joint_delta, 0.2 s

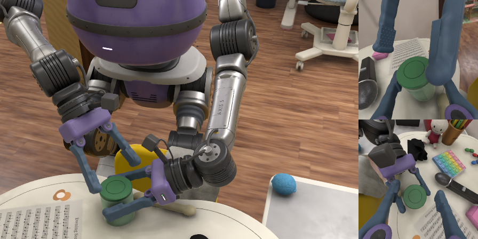R joints 53 -9 -56 46 -128 50 -23, 618 146 118, 31 58 -75, 88 -47 1, 80. L joints 38 11 -16 37 -89 70 -100, 616 139 51, 24 -89 -38, -97 -26 0, 72. Torso joints 78. Camera 1117 382 615, -80 -18 -57, -22 98 0

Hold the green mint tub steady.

R497496499485504489489500 L506496498479499497487500
